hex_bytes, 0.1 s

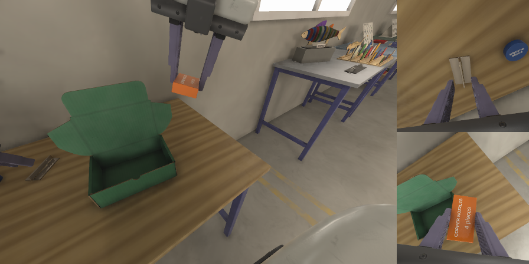R -22 115 321, -21 89 40, 97 25 -6, 49. L -571 382 314, -3 87 50, -100 0 -6, 36. Base. Camera 455, 0 63 78, 100 0 0

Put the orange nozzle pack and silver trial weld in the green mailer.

800800800800800800B297FC7FA8DE80880180CB81800800800
